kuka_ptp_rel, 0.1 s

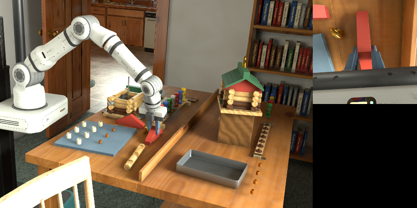R joints 10 47 81 19 54 76, 692 -56 41, 4 26 -97, 99 -13 0, 23. Torso joints 417. Base. Camera 1019 -1492 654, -21 93 -32, 97 24 6

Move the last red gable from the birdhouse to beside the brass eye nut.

GRIP(43.3)
